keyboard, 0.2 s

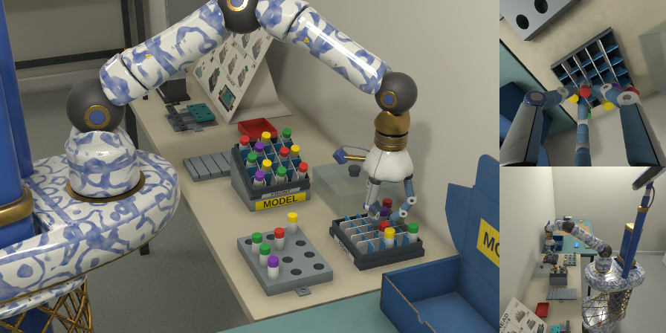R 243 727 1169, -2 100 1, 66 1 75, 29, tips 0 -22 147, 19 11 147, -19 11 147. Base. Camera 818, -1 47 88, 100 2 0

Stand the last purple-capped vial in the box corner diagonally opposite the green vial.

> a35 r11 s18 e5
